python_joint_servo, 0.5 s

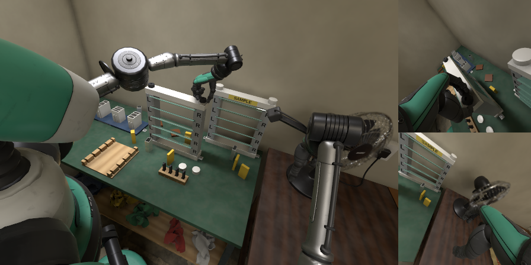R joints 75 31 -35 91 50 -97 18, 600 -175 360, 1 -2 -100, 96 27 0, 66, tips 15 6 125, 23 87 126, 6 87 126, -10 40 66, -21 39 60. L joints 117 12 -121 35 93 -114 123, 617 280 343, 1 0 -100, 37 -93 1, 30, tips 15 -24 124, 24 -69 126, 6 -70 126, -9 -40 66, -21 -39 60. Torso joints 254. Base. Camera 159 -281 721, 50 61 -62, 82 -57 10
right.servo_j([1.306, 0.549, -0.604, 1.593, 0.866, -1.696, 0.319])
right.gripper.move(0.066)
right.move_thumb(0.015, 0.006, 0.125)
right.move_index(0.023, 0.087, 0.126)
right.move_middle(0.006, 0.087, 0.126)
right.move_ring(-0.010, 0.040, 0.066)
right.move_little(-0.021, 0.039, 0.060)
left.servo_j([2.049, 0.210, -2.115, 0.616, 1.618, -1.992, 2.145])
left.gripper.move(0.030)
left.move_thumb(0.015, -0.024, 0.124)
left.move_index(0.024, -0.069, 0.126)
left.move_middle(0.006, -0.070, 0.126)
left.move_ring(-0.009, -0.040, 0.066)
left.move_little(-0.021, -0.039, 0.060)
torso.move(0.254)
base.move(0.000, 0.000, 0.000)

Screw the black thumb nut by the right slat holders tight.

right.servo_j([1.309, 0.549, -0.604, 1.595, 0.867, -1.699, 0.320])
right.gripper.move(0.065)
right.move_thumb(0.015, 0.007, 0.125)
right.move_index(0.024, 0.087, 0.126)
right.move_ring(-0.010, 0.040, 0.065)
left.servo_j([2.246, 0.545, -2.120, 1.282, 1.461, -1.634, 1.787])
left.gripper.move(0.007)
left.move_thumb(0.016, -0.047, 0.118)
left.move_index(0.022, -0.055, 0.122)
left.move_middle(0.006, -0.058, 0.122)
left.move_ring(-0.009, -0.040, 0.063)
left.move_little(-0.021, -0.039, 0.058)
torso.move(0.253)
